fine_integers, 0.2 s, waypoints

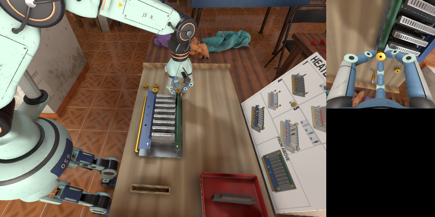R 508 246 96, 0 0 -100, -97 24 0, 26, tips 0 -21 147, 18 10 146, -19 10 146. Base. Camera 488 -250 566, -6 63 -77, 100 5 -3
50840,24573,9611,-19371,24697,-33,2619,0,-2107,14676,1810,1040,14620,-1860,1045,14629,0,0,0

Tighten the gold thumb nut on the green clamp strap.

50824,24575,9397,-19483,24600,-45,2629,0,-2048,14661,1786,1020,14594,-1819,1040,14603,-3,11,0
